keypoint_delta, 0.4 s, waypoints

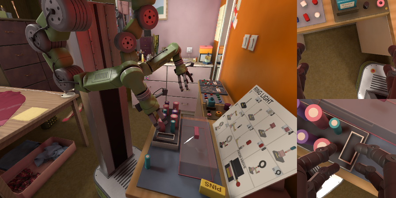R 43 361 496, 43 90 11, 22 1 -97, 27, tips 18 -22 146, 18 21 145, -18 20 145, -18 -20 146. L 261 344 895, 39 91 -17, -46 4 -88, 126, tips 18 74 147, 18 -74 147, -18 -74 147, -18 74 147. Base. Camera 495, -1 45 89, 100 3 0

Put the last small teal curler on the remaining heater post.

R466522444532497435478493429t500499500i500503501m500503501r500497501 L500500500 B500500500
